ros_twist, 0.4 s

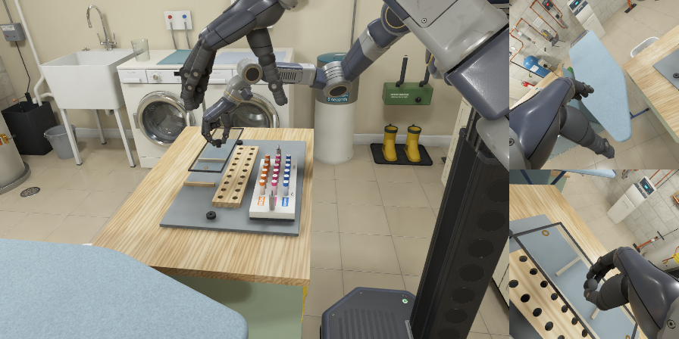R 606 -158 151, 1 0 -100, 94 34 1, 15, tips 15 32 124, 24 62 125, 6 62 126, -10 41 58, -21 40 52. L 420 362 471, 0 0 -100, -100 0 0, 96, tips 15 12 123, 21 -106 124, 4 -106 125, -13 -107 122, -28 -104 102. Base. Camera 321 816 627, 15 -85 -50, -99 -15 -5

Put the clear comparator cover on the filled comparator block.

right_twist: {linear: {x: -0.228, y: 0.081, z: 0.003}, angular: {x: 0.01, y: 0.00, z: 0.03}}
right_gripper: {position: 0.000}
right_thumb: {thumb_x: 0.000, thumb_y: 0.000, thumb_z: 0.000}
right_index: {index_x: 0.000, index_y: 0.000, index_z: 0.000}
right_middle: {middle_x: 0.000, middle_y: 0.000, middle_z: 0.000}
right_ring: {ring_x: -0.001, ring_y: 0.001, ring_z: -0.002}
right_little: {little_x: 0.000, little_y: 0.000, little_z: 0.000}
left_twist: {linear: {x: 0.000, y: 0.000, z: 0.000}, angular: {x: 0.00, y: 0.00, z: 0.00}}
left_gripper: {position: 0.096}
left_thumb: {thumb_x: 0.000, thumb_y: 0.000, thumb_z: 0.000}
left_index: {index_x: 0.000, index_y: 0.000, index_z: 0.000}
left_middle: {middle_x: 0.000, middle_y: 0.000, middle_z: 0.000}
left_ring: {ring_x: 0.000, ring_y: 0.000, ring_z: 0.000}
left_little: {little_x: 0.000, little_y: 0.000, little_z: 0.000}
cmd_vel: {linear: {x: 0.000, y: 0.000}, angular: {z: 0.000}}
